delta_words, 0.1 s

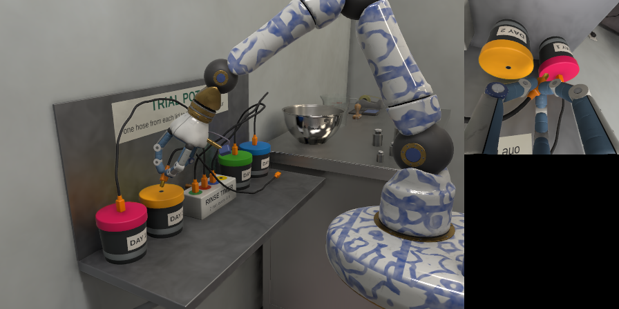R -155 299 854, -52 86 -1, -55 -34 -77, 7, tips 0 -15 146, 4 2 141, -13 7 145. Base. Camera 484, -1 29 96, 100 2 0

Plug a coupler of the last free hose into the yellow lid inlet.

R left 7 down 1 away 35 tipaway 13 ccw 7 tipright 2 close 7t499516491i498499499m514484488 B500500500
